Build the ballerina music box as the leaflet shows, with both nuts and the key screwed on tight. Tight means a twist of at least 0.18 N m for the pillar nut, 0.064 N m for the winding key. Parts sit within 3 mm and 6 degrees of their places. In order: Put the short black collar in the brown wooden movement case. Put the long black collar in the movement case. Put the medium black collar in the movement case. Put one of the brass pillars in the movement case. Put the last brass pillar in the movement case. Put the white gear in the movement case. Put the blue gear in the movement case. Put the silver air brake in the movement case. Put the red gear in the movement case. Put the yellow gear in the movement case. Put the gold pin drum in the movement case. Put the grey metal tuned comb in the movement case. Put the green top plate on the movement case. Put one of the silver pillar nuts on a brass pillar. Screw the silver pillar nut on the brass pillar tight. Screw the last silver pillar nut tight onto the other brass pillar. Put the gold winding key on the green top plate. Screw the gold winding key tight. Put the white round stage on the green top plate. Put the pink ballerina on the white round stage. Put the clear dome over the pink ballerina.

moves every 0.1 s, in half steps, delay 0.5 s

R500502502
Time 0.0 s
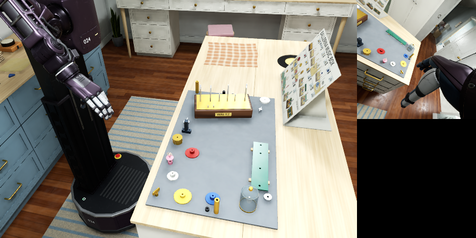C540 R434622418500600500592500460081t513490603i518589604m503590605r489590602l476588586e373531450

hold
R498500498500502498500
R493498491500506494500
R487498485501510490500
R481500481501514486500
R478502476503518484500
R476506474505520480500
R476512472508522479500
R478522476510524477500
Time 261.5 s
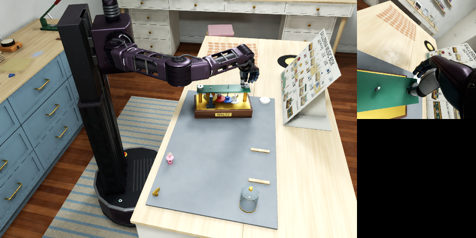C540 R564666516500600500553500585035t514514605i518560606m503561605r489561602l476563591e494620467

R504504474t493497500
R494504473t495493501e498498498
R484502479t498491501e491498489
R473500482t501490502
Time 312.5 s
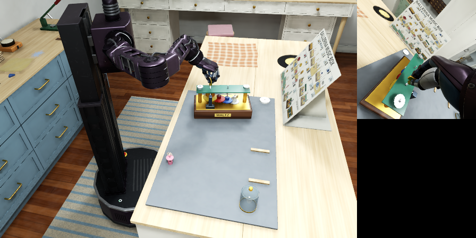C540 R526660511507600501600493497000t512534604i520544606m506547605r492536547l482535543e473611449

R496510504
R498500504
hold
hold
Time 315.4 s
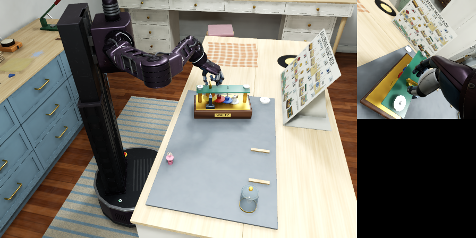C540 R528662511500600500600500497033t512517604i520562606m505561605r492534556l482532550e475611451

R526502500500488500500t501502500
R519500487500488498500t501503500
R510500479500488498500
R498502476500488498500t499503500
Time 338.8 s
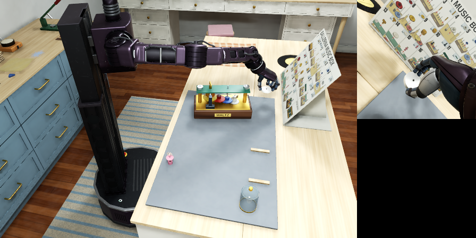C540 R591681525503600500600497494040t513511604i520564606m505564605r491536547l482535542e507622495

R489496511 B491469499
B496485500
R493500516
R493500514498500502500
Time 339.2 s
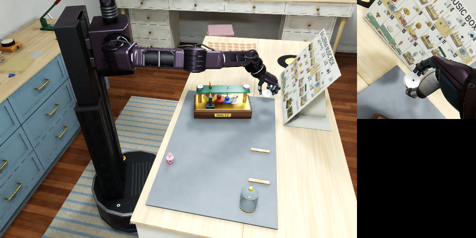C540 R589682511502600500600498494040t513511604i520564606m505564605r491536547l482535542e504621478

hold
hold
hold
hold
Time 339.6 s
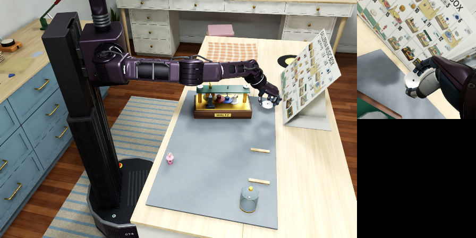C540 R586681497503600501600497494040t513511604i520564606m505564605r491536547l482535542e502621470

hold
hold
R490500503
hold
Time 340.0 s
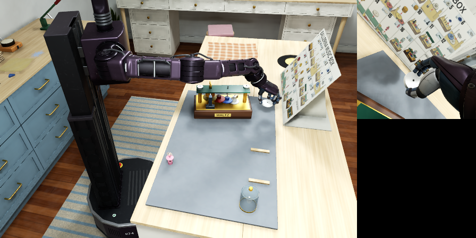C540 R587681499502600500600498494040t513511604i520564606m505564605r491536547l482535542e502621470

hold
hold
Rt499511499i500494499
hold
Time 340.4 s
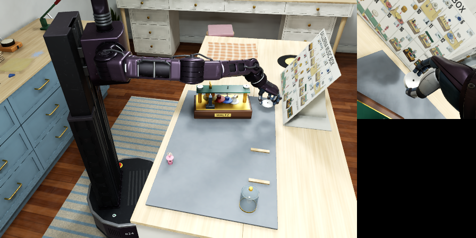C540 R587681499502600500600498494040t513511604i520564606m505564605r491536547l482535542e502621470

hold
hold
hold
Rt502512499
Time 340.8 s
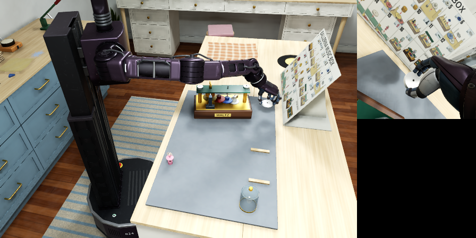C540 R586681499502600500600498494040t513511604i520564606m505564605r491536547l482535542e502621470

hold
hold
R492478501
R492454501
R492428503
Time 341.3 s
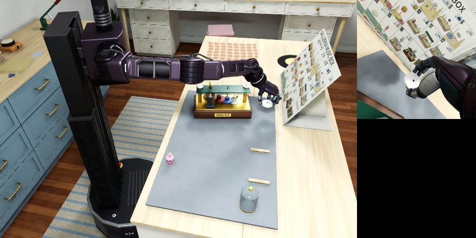C540 R586681499502600500600498494040t511511604i520564605m505564605r491536547l482535542e502621470

R490414503500498500500
R479422506500492500500
R469440508500482500500
R465464509500472500500
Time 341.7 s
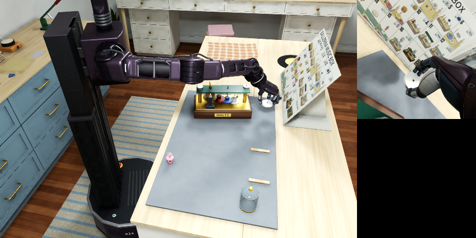C540 R587678499502600500600498494040t512511605i520564605m505564605r491536547l482535542e502619469

R467482510500466500500e490498473
R467494512500464500500
R463496511500462500500
R461500511500462500500
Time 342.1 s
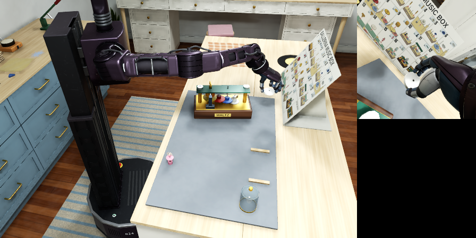C540 R585663499502600500600498498040t512511605i520564605m505564605r491536547l482535542e499611465

R459502511500462500500
R459502513500462500500
R459500513500462502500
R461500511500464502500
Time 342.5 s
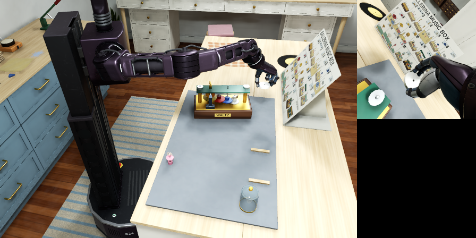C540 R579659501503600501598497522040t512511605i520564605m505564605r491536547l482535542e497610458

R461500511500464500500
R459500513500462500500
R459500513500462500500
R459500511500462500500e500518494
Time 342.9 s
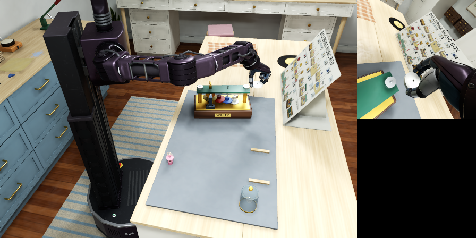C540 R572659503503600501588497548040t512511605i520564605m505564605r491536547l482535542e494612452

R461498511500462502500e500512498
R461498511500462502500t502512499i499494499
R461500513500464500500
R461500513500464500500
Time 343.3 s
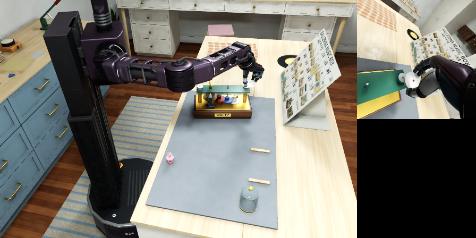C540 R564658505502600502572497570040t512511605i520564605m505564605r491536547l482535542e492615448

R461498511500464500500
R461498511500462502500
R461498511498462500500
R465500511498464500500
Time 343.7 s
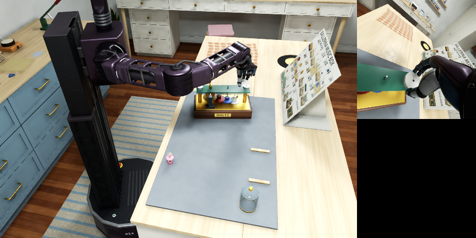C540 R557658507501600502550497587040t513511605i520564605m505564605r491536547l482535542e491616446

R469504510500470502500
R479514508500480502500
R486524505
R492520503
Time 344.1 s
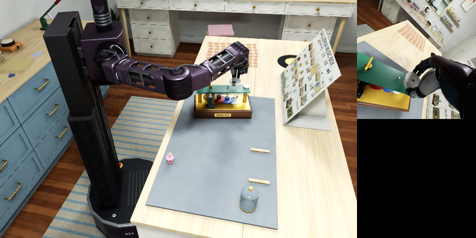C540 R550658509500600503525497597040t514511605i520564605m505564605r491536547l482535542e491618446

hold
hold
hold
hold
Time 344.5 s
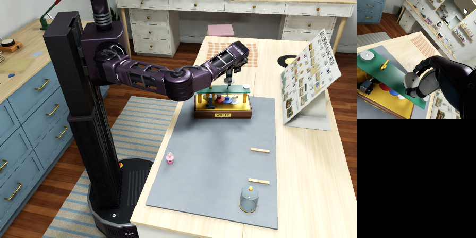C540 R545659510500600503506497600040t514511605i520564605m505564605r491536547l482535542e492621447

Rt500512498
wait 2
R496502504
R496504504
R496508504
R496510504
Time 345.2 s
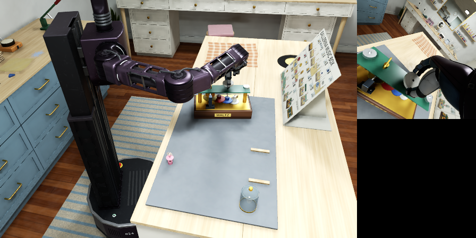C540 R545661510499600503507498600040t513511605i520564605m505564605r491536547l482535542e492621447

R496512504e502504504
R496512504
R496512502
R496514502
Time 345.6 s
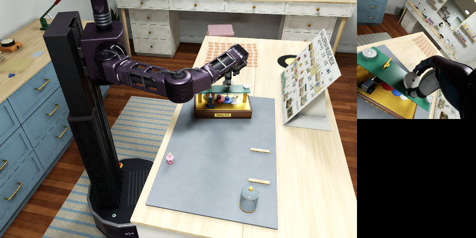C540 R545662510499600503507498600040t513511604i520564605m505564605r491536547l482535542e492622447

R496514502
R496512504
R496512504
R496510502
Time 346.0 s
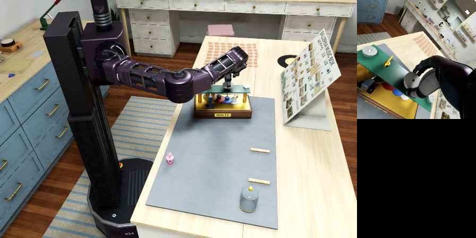C540 R545664510499600503506498600040t513511604i520564605m505564605r491536547l482535542e492622447

hold
hold
Rt500506500i499497500m500498500
Rt500499500i500499500m500499500
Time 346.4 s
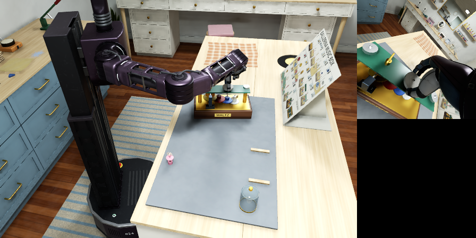C540 R545667510499600503507497600040t513511604i520564605m505564605r491536547l482535542e492623447

Rt500498500i500502500m500502500
Rt500496500i500504500m500504500
Rt500494500i500508500m500509500r500500501l500499501
R496502504m500509500r500499504l500498504
Rt500498500m500507500r500499503l500499503
Rt500501500i500501500m500501500r500499505l501499505
Rr500499504
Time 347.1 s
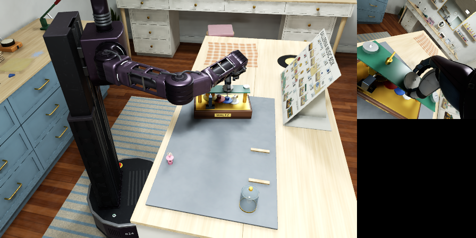C540 R545667510499600503507497600045t513509604i520566605m505566605r491536547l482535542e492623447

Rr500499504l501499503
R496488502m500499500r500500502
R494470502l500500501
R483464485500506498500
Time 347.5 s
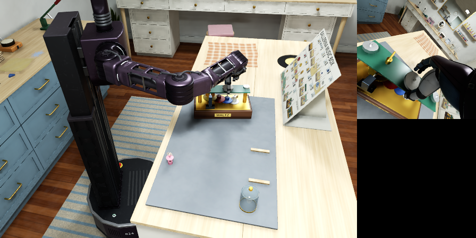C540 R545667510499600503507498600056t513505604i520573606m505574605r491534551l482534546e492624447

R461474459500516498500
R443492434498524500500
R432504423498526502500e426496420
R430514421500528502500
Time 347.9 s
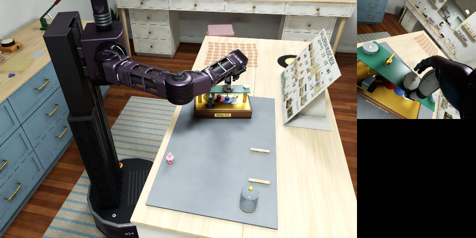C540 R545665510499600502507498600055t513506604i520573606m505573605r491534555l482533549e492622447

R430518423500530500500
R432522423498530500500
R430522421498528502500
R430522421498528502500
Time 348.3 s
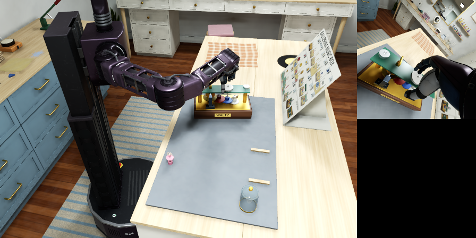C540 R535662498501600502521498598055t513506604i520573606m505573605r491534555l482533550e480620432

R430522421498528502500
R432522423500530502500
R432522421500530502500
R432520421498528502500
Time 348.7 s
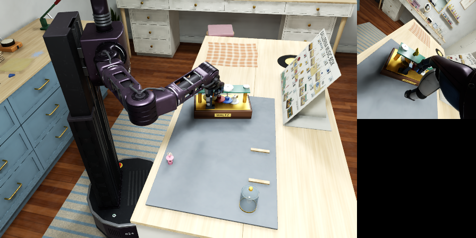C540 R521666481501600502541498591055t513506604i520573606m505573605r491534555l482533550e459622418

R430520423498528502500
R432522423498528502500e399508506
R432522421498528502500e405508511
R435520425500528502500e417506516
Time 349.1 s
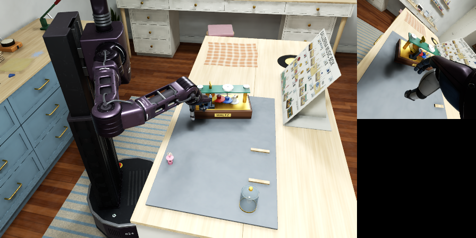C540 R507670464501600502560498580055t513506604i520573606m505573605r491534555l482533550e435625412

R439520431500526502500e430504519
R450516444498520502500e449508516
R465510461498514500500e473506510
R480508478498508500500e496498502
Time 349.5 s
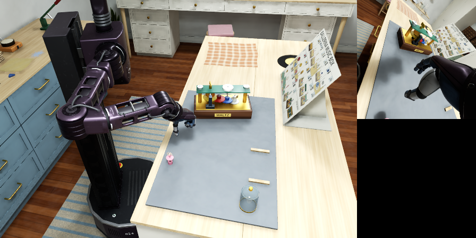C540 R493674447501600500575499566055t513506604i520573606m505573605r491534555l482533550e411626413

R490504493e506502496
R496502502500502502500e515504493
Re519502491
R498500504500500500500
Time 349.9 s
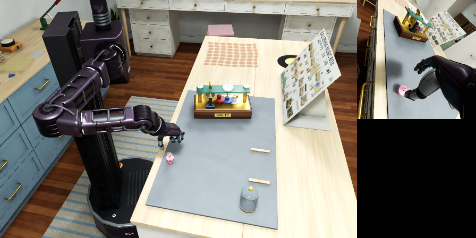C540 R483677434500600500584499554055t513506604i520573606m505573605r491534555l482533550e396627418

hold
hold
hold
hold
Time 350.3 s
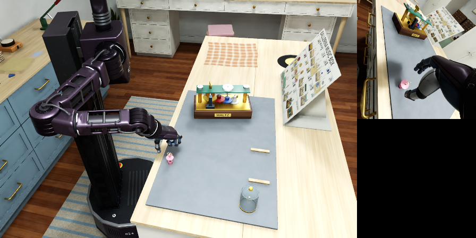C540 R482678433500600500585500552055t513506604i520573606m505573605r491534555l482533550e395627418

hold
hold
hold
R498502504
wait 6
R500518502t500505500i500496500m500495500
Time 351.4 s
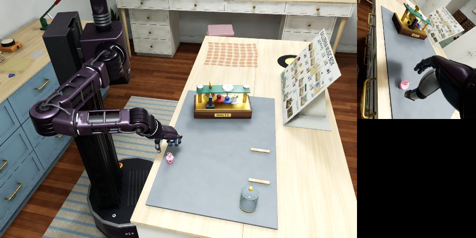C540 R482678433500600500585500553055t513506604i520573606m505573605r491534555l482533550e395627418

R502536500
R502546500t500505500i500496500m500495500
R498548502t500505500i500495500m500495500
R496550504t499500500i500498500m500499500
R498550504t500504500i500498500m500498500
R498542504t500502500i500498500
R496534504t500504500i500497500m500497500
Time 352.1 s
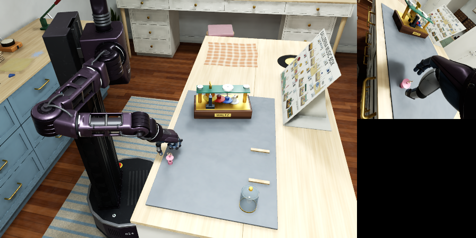C540 R483683433500600500585500553046t513510604i520569606m505568605r491534555l482533550e397627417

R496520504t500499500i500499500m500499500
Rt499500500
Rt500499500
hold
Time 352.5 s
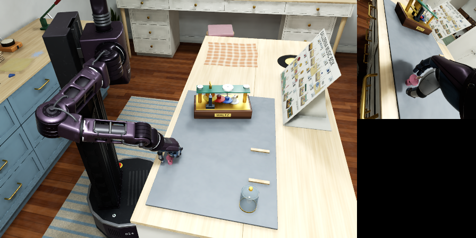C540 R483693433500600500585500553039t513514605i520566606m505565605r491534555l482533550e399627416

hold
R498504504
R498508504
R498512504t500501500
R498512504
R498500504t500501500
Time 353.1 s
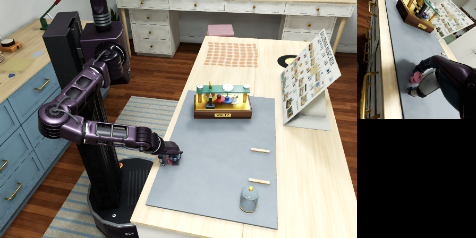C540 R483696433500600500585500553038t512514605i520565606m505564605r491534555l482533550e400627416

hold
hold
hold
hold
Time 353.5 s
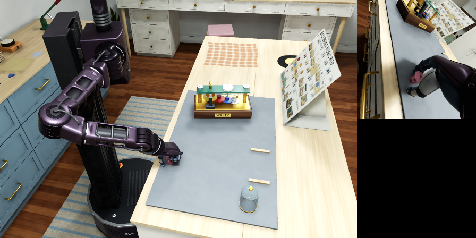C540 R483697433500600500585500553038t513514605i520564605m505564605r491534555l482533550e401627416

hold
Rt500505500i500495500m500495500
R496500504
Rt500505500i500494500m500495500
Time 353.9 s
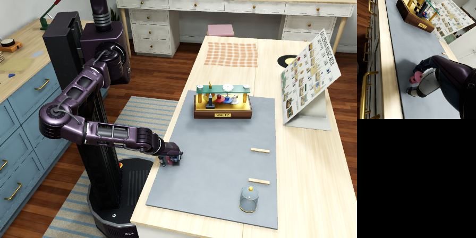C540 R483697433500600500585500553038t512514605i520565606m505564605r491534555l482533550e401627416

Rt500504500i500494500m500495500
Rt500504500i500494500m500495500
Rt500504500i500494500m500495500
Rt500505500i500494500m500495500
Rt500505500i500494500m500495500
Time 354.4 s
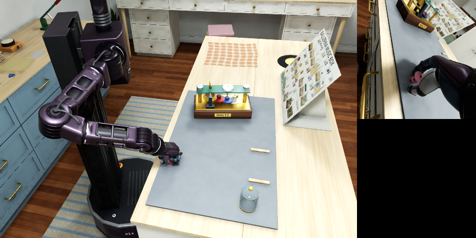C540 R483696433500600500585500553028t513519605i520560606m505559605r491534555l482533550e400627416

Rt500505500i500494500m500495500
Rt500500499i500496500
R498502504t500506498i499497498m500498498
R498504504t501512496i499495497m500496497r500500498l500500498
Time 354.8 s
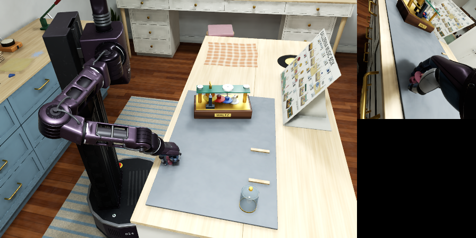C540 R483696433500600500585500553017t513524605i520552606m505553605r491534555l482533550e400627416

Rt502516495i499495497m500495497l501500498
Rr500500498
Ri499494498r500500498l501501498
Rt501513496r500500498
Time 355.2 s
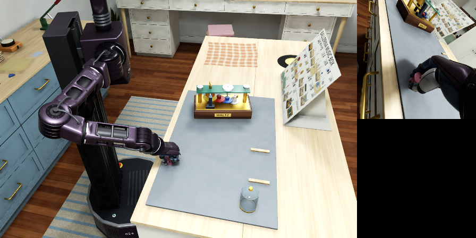C540 R483696433500600500585500553012t513524605i520548606m505550606r491534555l482533550e400627416

R498504504r500500498l500500498
hold
Rr500500498l500500498
hold
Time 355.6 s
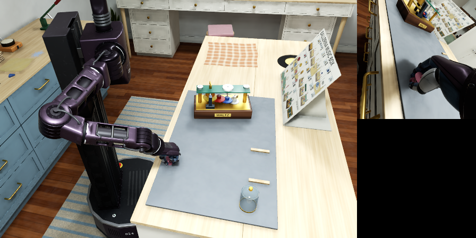C540 R483697433500600500585500553010t513527604i520548605m505550605r491534552l482534547e401627416

hold
Rr500501498l500501498
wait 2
R500480506
R503460512500502500500t502513496m500494497r500501499
R521454538500508500500
R543460563500516500500
R560464581500520500500e580504480
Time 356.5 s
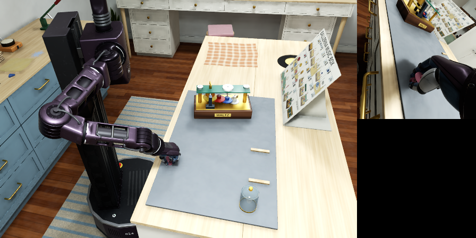C540 R483697433500600500585500553010t513527604i521548605m505550605r492535548l482535543e401627416

R564464587500522500500
R564464589500522500500
R562466589500522500500
R564466589500522498500
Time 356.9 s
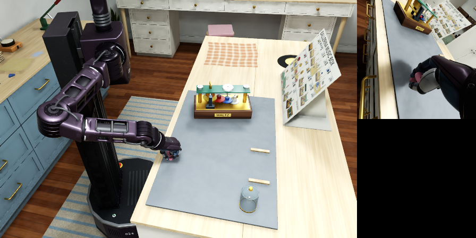C540 R486689437500600500587500549010t513527604i521548605m506550605r492535547l482535543e404625415

R564466589500524498500
R564464589500524500500
R562466589500522500500
R564466589500522500500
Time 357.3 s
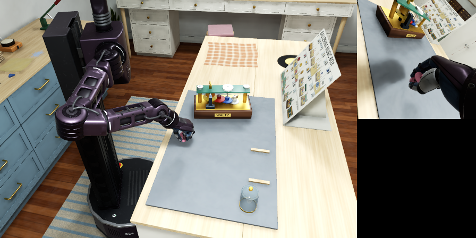C540 R500681454500600500593500536010t513527604i521548605m506550605r492535547l482535543e424626411

R564466589500522500500
R562466589502522500500e609472566
R562466589500522498500e599456576
R560466587500520498500e584440583
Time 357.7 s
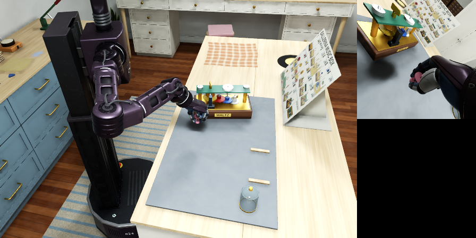C540 R514674471500600500598500520010t513527604i521548605m506550605r492535547l482535543e452624415

R560464587500520500500e572428590
R556466580500520500500e555428590
R551472572500518498500e542436587
R534494549500512498500e523456562
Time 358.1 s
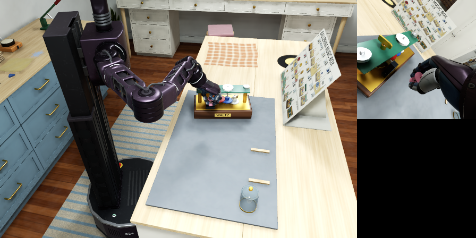C540 R528667489499600500600501504010t513527604i521548605m506550605r492535547l482535543e477617430

R514516525500506498500e512480533
R501518508e503498508
hold
hold
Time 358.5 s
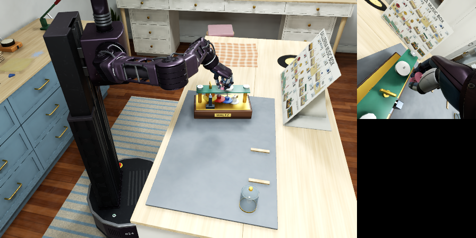C540 R541660505499600500599501489010t513527604i521548605m506550605r492535547l482535543e490601450

hold
hold
hold
hold
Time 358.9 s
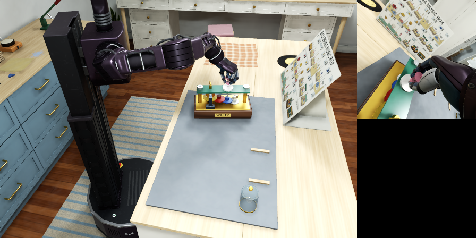C540 R545661510500600500599500485010t513527604i521548605m506550605r492535547l482535543e492598456

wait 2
R498504504
R498506506
R498508504
R498512504
R496514502
R496514504
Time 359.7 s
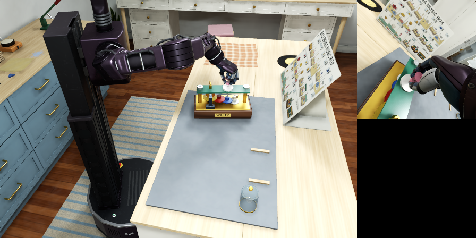C540 R545661510500600500599500485010t513527604i521548605m506550605r492535547l482535543e492598456

R496514504
R496512504
hold
hold
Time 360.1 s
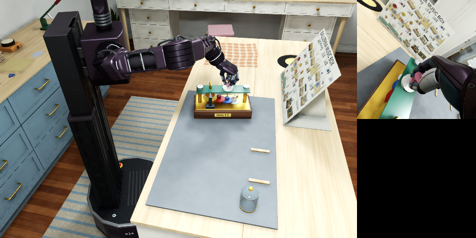C540 R545663510500600500599500485010t513527604i521548605m506550605r492535547l482535543e492599456

Rt502509498i499496499m499496499
Rt500502500i500499500m500499500
Rt500498500i500502500m500501500
Rt500496500i500504500m501503500
